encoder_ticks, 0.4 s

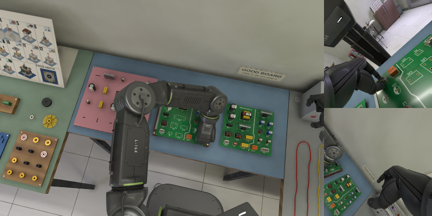R joints 153 59 -121 121 103 -69 44, 439 -201 356, 0 0 -100, 97 26 0, 29, tips 13 10 104, 12 68 105, 6 37 63, -8 34 56, -18 32 50. L joints 97 16 -122 90 136 -77 -123, 383 48 37, -4 -3 -100, 100 3 -4, 2, tips 12 -29 104, 13 -49 106, 5 -38 52, -9 -36 47, -19 -35 43. Torso joints 668. Base. Camera 152 145 1009, 31 7 -95, 22 -98 0
3788,2719,667,3426,3216,1264,2548,29,13,10,104,12,68,105,6,37,63,-8,34,56,-18,32,50,3156,2235,661,3077,3599,1174,643,2,12,-29,104,13,-49,106,5,-38,52,-9,-36,47,-19,-35,43,668,0,0,2048

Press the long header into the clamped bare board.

3790,2720,668,3427,3217,1262,2549,30,13,10,104,12,68,105,6,37,62,-8,34,55,-18,33,50,3205,2277,674,3111,3616,1157,685,6,12,-25,104,13,-52,105,5,-38,52,-9,-35,47,-19,-35,43,668,0,0,2048
